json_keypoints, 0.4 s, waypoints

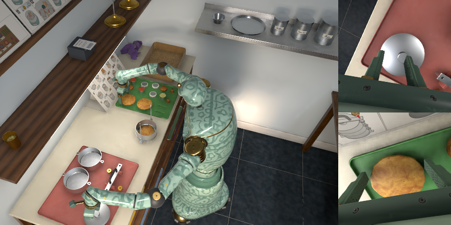R 643 -349 31, 0 1 -100, -23 -97 -1, 110. L 590 566 120, 22 4 -97, 13 -99 -1, 40. Base. Camera 161 1073 1556, 7 -66 -75, -99 -14 4
{"right": {"points": [643.5, -349.6, 150.6, 657.9, -285.4, 31.1, 628.4, -411.7, 30.2]}, "left": {"points": [562.7, 560.4, 237.1, 593.5, 536.0, 119.9, 585.9, 595.2, 120.7]}, "base": [0.0, 0.0, 0.000]}

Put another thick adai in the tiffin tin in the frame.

{"right": {"points": [640.2, -348.3, 143.0, 655.0, -284.3, 23.4, 625.6, -410.6, 22.5]}, "left": {"points": [562.4, 560.6, 237.3, 593.2, 536.1, 120.1, 585.6, 595.3, 120.9]}, "base": [-0.1, 0.0, 0.000]}
